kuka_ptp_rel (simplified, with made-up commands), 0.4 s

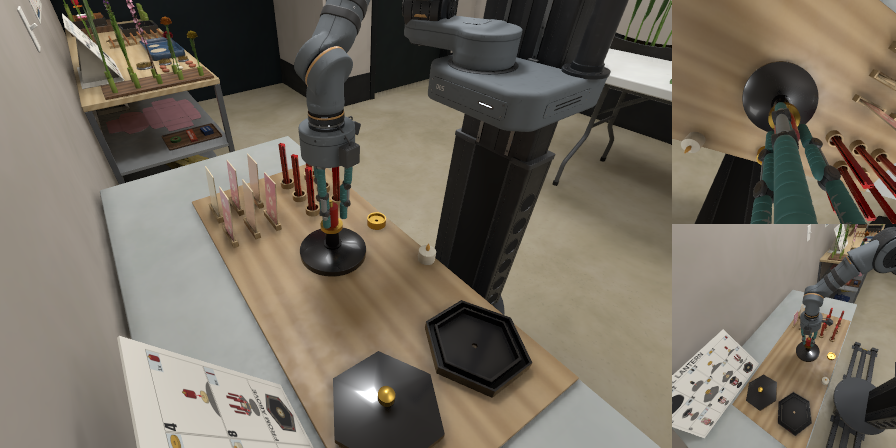R joints 76 -102 58 77 -14 52 -56, 504 47 119, 0 0 -100, 93 -38 0, 36. Torso joints 837. Base. Camera 808 582 594, -39 -67 -63, -85 53 -3

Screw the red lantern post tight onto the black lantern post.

PTP_REL {A1 -1.93, A2 2.07, A3 -0.20, A4 2.12, A5 1.08, A6 -2.34, A7 -47.07}
SET_torso({t1 5.0})
